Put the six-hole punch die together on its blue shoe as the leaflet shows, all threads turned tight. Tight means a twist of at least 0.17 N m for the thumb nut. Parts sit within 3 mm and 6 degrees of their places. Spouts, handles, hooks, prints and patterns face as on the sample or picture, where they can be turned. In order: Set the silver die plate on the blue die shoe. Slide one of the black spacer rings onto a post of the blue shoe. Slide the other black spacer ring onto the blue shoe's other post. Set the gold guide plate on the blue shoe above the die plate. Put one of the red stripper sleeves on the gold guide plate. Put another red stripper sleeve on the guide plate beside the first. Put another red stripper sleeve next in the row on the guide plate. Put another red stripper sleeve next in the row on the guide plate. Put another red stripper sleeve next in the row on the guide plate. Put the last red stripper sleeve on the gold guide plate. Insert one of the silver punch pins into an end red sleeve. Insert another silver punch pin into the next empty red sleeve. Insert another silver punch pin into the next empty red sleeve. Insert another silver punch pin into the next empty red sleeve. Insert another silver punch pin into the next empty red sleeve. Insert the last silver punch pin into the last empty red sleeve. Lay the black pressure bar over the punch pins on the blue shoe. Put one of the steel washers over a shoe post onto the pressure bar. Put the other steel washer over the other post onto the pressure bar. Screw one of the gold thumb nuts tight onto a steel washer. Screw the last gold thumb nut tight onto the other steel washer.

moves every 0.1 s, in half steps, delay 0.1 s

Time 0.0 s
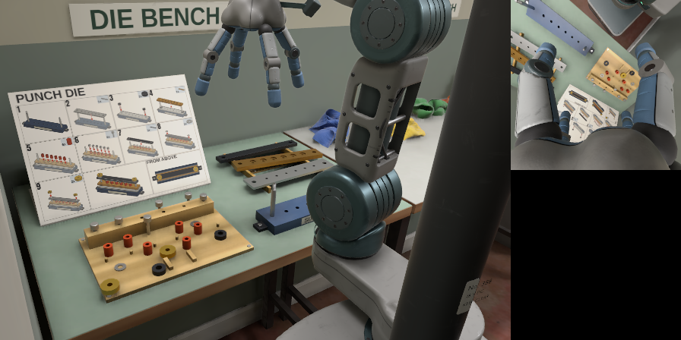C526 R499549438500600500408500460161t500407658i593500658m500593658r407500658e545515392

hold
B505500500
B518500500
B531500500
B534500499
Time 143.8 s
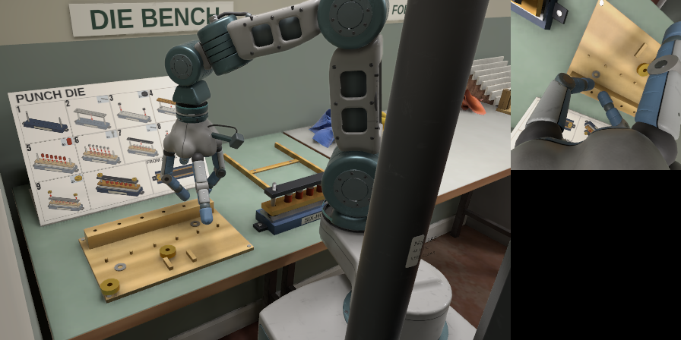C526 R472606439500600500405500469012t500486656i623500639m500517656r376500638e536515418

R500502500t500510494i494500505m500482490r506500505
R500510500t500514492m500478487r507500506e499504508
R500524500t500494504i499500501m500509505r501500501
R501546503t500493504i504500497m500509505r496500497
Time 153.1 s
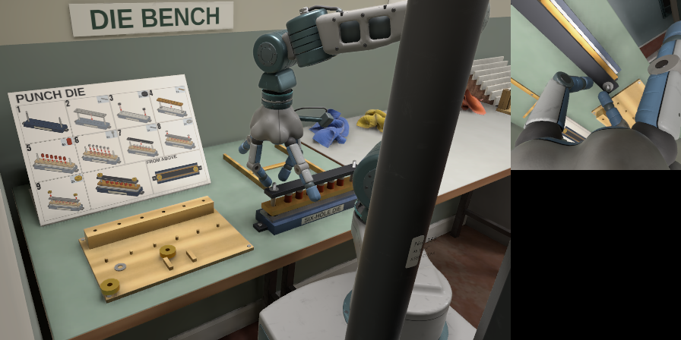C526 R513601450504600503418505442020t500480657i624500638m500519658r376500638e569515411

hold
hold
R500500500500496500500
R500500500500494500500
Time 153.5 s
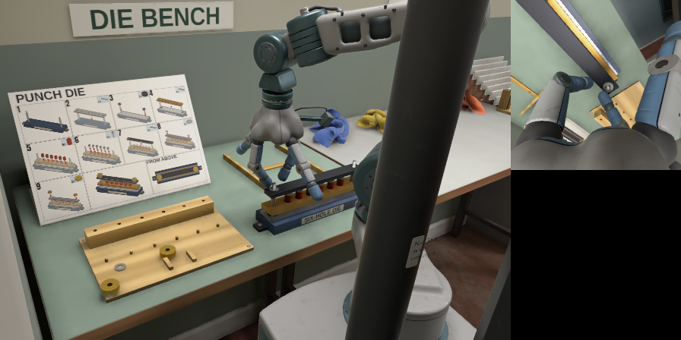C526 R513601450504600503420505440020t500480657i624500638m500519658r376500638e569515411

R500500500500494500500
R500500500500494500500
hold
R500500500500496500500
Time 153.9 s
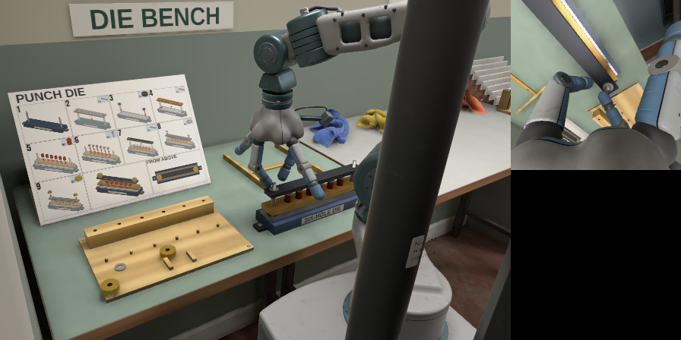C526 R513602450504600503423505436020t500480657i624500638m500519658r376500638e569515411

hold
hold
hold
hold
R500500500500498500500
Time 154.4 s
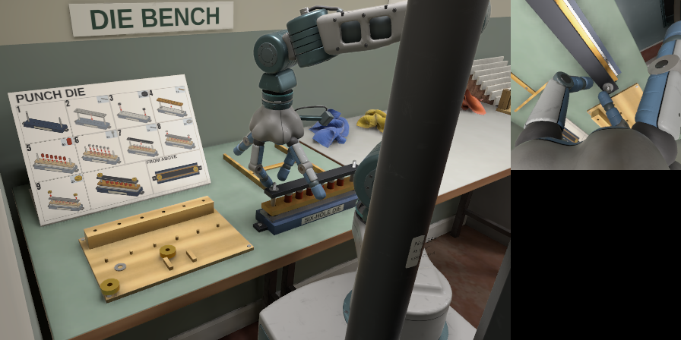C526 R513602450504600503424505435020t500480657i624500638m500519658r376500638e569515411

hold
R500500500500498500500
R500500500500498500500
hold
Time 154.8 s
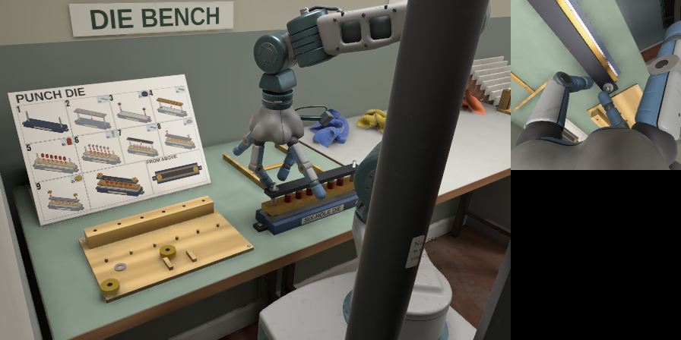C526 R513602450504600503425505434020t500480657i624500638m500519658r376500638e569515411

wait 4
R500500500500498500500
hold
R500500500500498500500
hold
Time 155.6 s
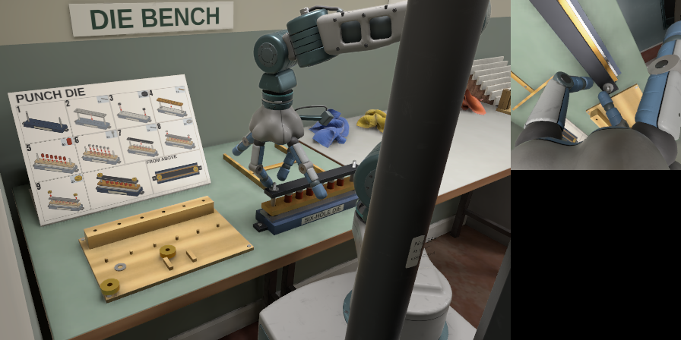C526 R513602450503600504426505433020t500480657i624500638m500519658r376500638e569515411

hold
hold
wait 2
R500500500500510500500
R498498499500520500500
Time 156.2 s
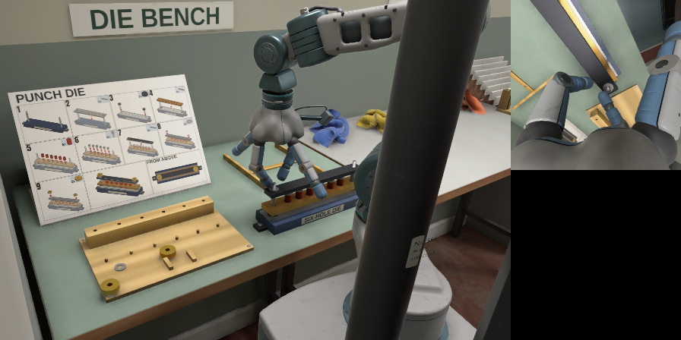C526 R513602450503600504427505432020t500480657i624500638m500519658r376500638e569515411

R494494498500516500500
R482488496499506502500
R454482492499500504500
R430482487496500505500
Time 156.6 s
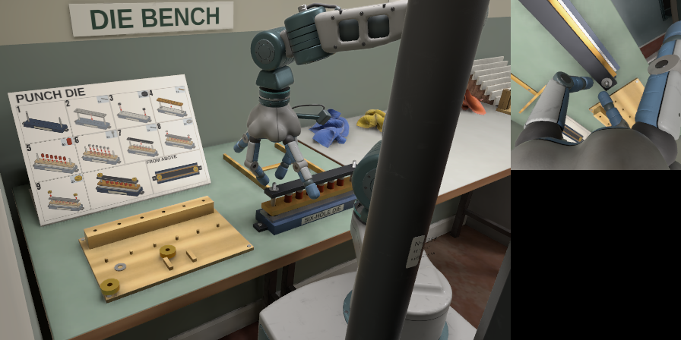C526 R510600450503600503420504440020t500480657i624500638m500519658r376500638e568515411

R426488486496500505500
R442496489497500503500
R466500494
R484502498
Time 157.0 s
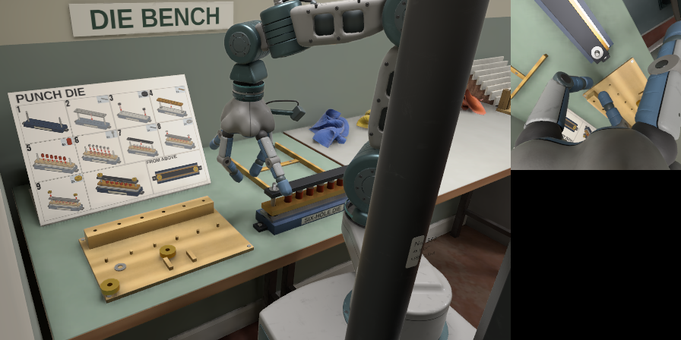C526 R497598447501600501420501440020t500480657i624500638m500519658r376500638e559514414

R494502498499500502500
hold
R502500501
hold
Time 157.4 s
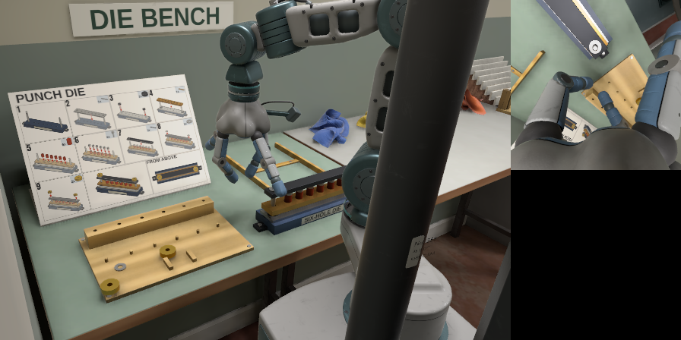C526 R496598447500600500420500440020t500480657i624500638m500519658r376500638e558514415

hold
R500490500t500501500m500497499
R497480497t500505498i498500502m500491496r501500501
R485476488500508500500t500502499i499500500m500497499r500500499
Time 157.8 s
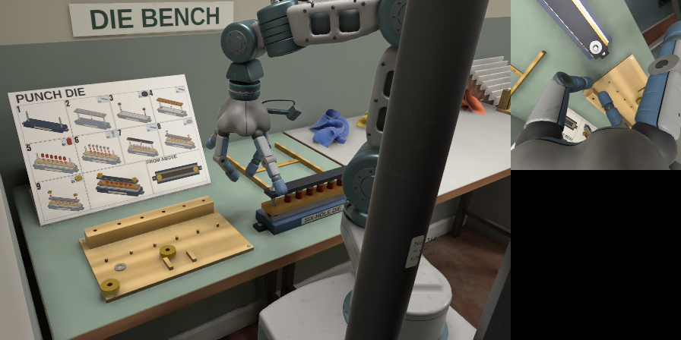C526 R496597447500600500420500440018t500481657i624500638m500518657r376500638e558514415

R467482473500520500500t500505498i498500502m500493497r502500501
R439498450500536500500t500499500i501500499m500501500r500500499
R415514429500552500500t500504498i497500503m500494497r502500502
R399526416500560500500t500507496i494500505m500489494r503500503
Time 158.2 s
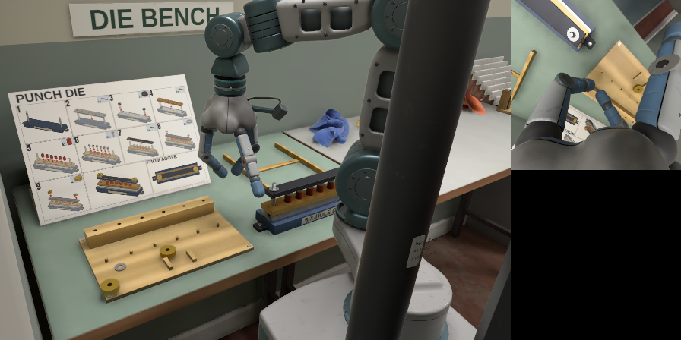C526 R487595439500600500410500456010t500484656i623500639m500513655r377500639e555514415

R394534412500564500500t500509496i493500506m500487493r505500504
R396538413499564502500t500505498i493500505m500492496r507500505
R396544413499564502500t500494504i506500495m500510506r496500497e398510488
R397548415499564502500t500494503i506500495m500507504r496500497
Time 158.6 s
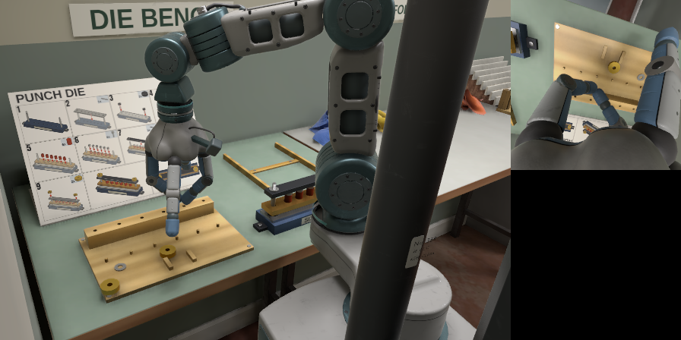C526 R465602421501600501400501500000t500490653i616500645m500505652r383500643e536515413

R400554419499562502500t500494503i507500494m500509505r494500495
R417554431499550504500t500501500i502500498m500499500r499500499
R438552448499538504500t500506497i498500502m500491496r505500504
R467552473499522502500t500509496i493500506m500487493r507500505
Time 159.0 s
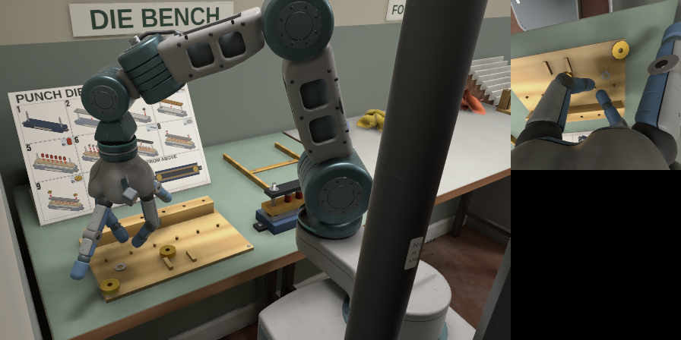C526 R446613405501600501408500539008t500485656i623500639m500512656r377500639e514518408

R488550491t500498502i502500498m500506503r497500498
R498536499r495500496
R502518501m500509504
Rt500498501r498500498
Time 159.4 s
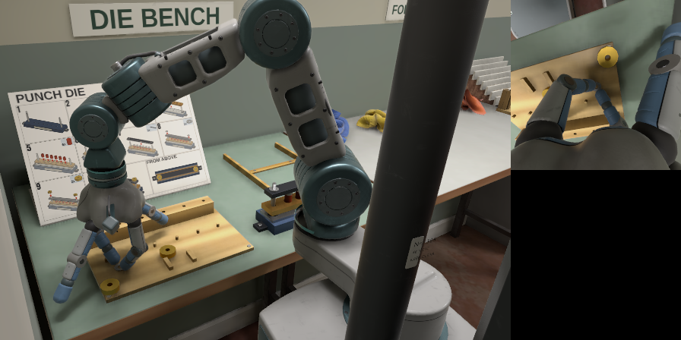C526 R443621403501600501411500546009t500486657i623500639m500513657r377500639e506521406

hold
R499502502
hold
Rt500498501
Rt500504500m500496500
hold
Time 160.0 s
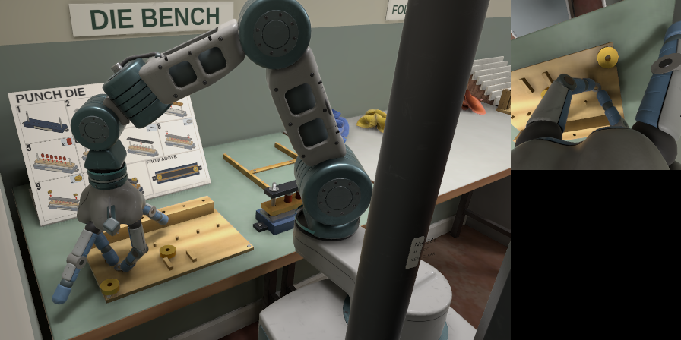C526 R443622403500600500411500545011t500485657i624500638m500515657r376500638e506521406

Rt500505500m500496500
Rt500505500m500496500
Rt500505500m500496500
Rt500501500m500499500
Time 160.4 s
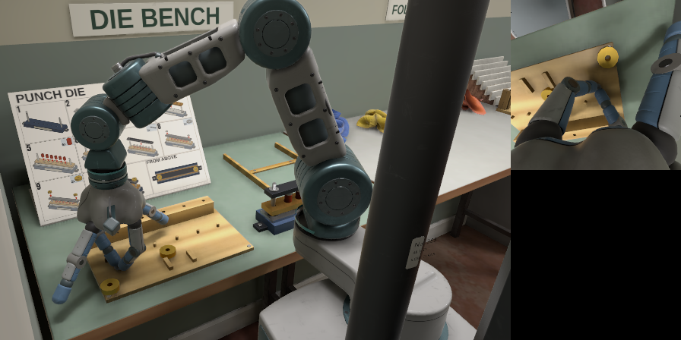C526 R443621403500600500411500545001t500491658i624500638m500511657r376500638e506521406

Rt500503498i498500502m500495497r502500502
Rt500504496i493500506m500492495r506500505
Rt500505497r507500506
Ri493500505m500493496r507500505
Ri493500505r507500505
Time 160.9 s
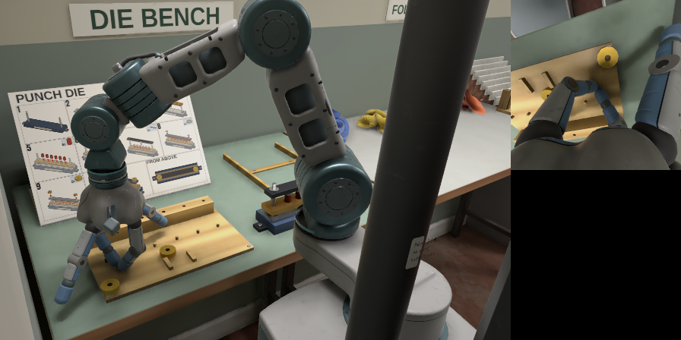C526 R443622403500600500411500545001t500490657i619500642m500510657r380500642e506521406

Ri493500505r507500505
Ri493500505r506500504
R500500500i493500505r506500504
R500494500i493500504r506500504
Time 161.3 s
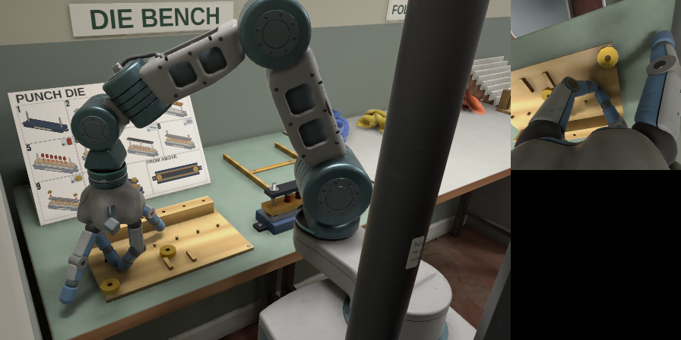C526 R443622403500600500411500545001t500491657i611500648m500510657r388500647e506521406

R502482501i493500504r505500503
R507464505r505500503
R517450513r504500503
R543448528500498500500
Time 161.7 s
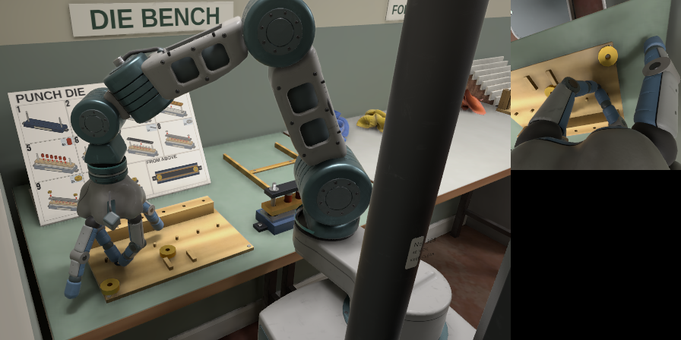C526 R444618403500600500411500545001t500491657i603500653m500511657r395500651e508520406

R571452543500496500500
R594458558498494499500
R604462564498492499500
R609466568501492498500
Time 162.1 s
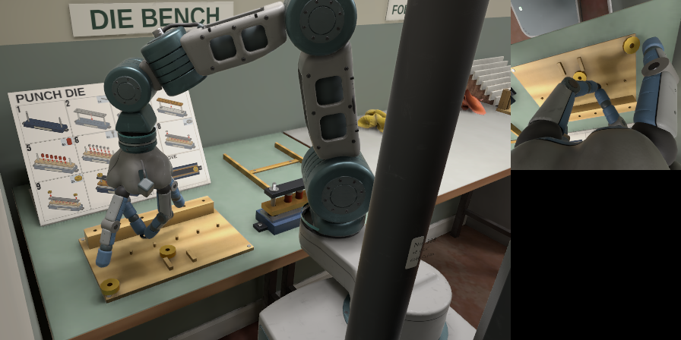C526 R457608411499600500410499543001t500491657i603500653m500511657r397500654e524516410

R611468568501494498500
R611472568501494498500
R611474570501492498500
R612476571501492498500
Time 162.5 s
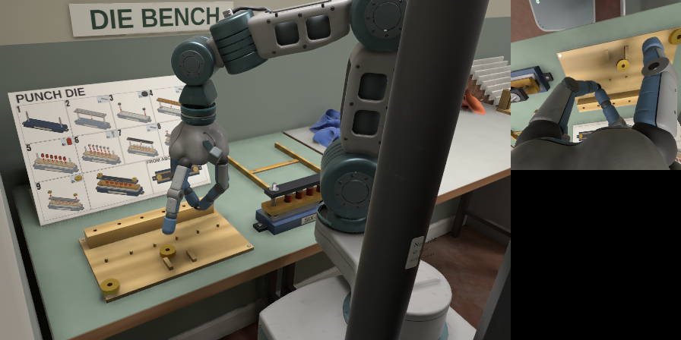C526 R479601425499600500408499538001t500491657i603500653m500511657r397500654e548515413

R612478571501494498500
R612478571501494498500
R613480569501494498500
R613482569501494498500
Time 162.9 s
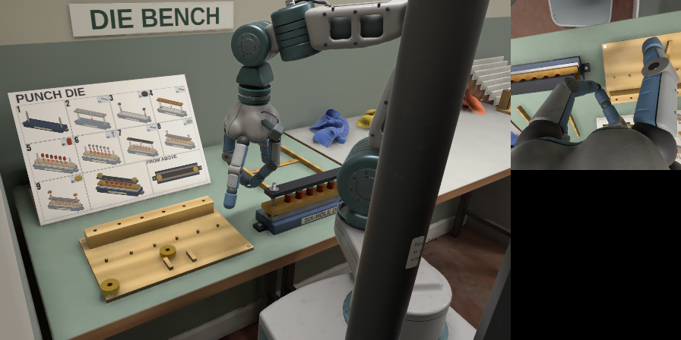C526 R503596440499600500406499533001t500491657i602500653m500511657r397500654e567516410

R612484571501492498500e544498478
R612486573501492498500
R614488572501494498500
R614492572501494498500
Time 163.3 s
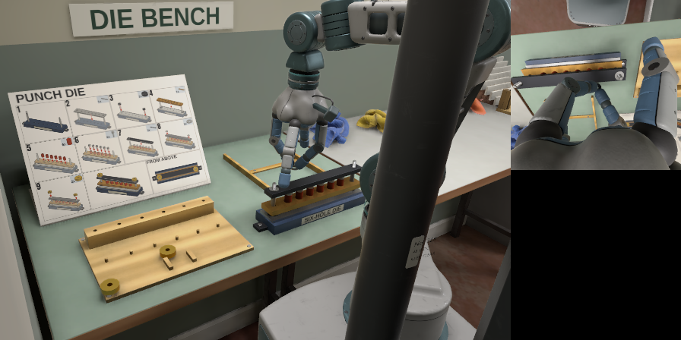C526 R526593454499600500404499528001t500491657i602500653m500511657r397500654e577516404

R612494571501494498500
R609502570501494498500
R598508564501494498500
R575518547503496499500
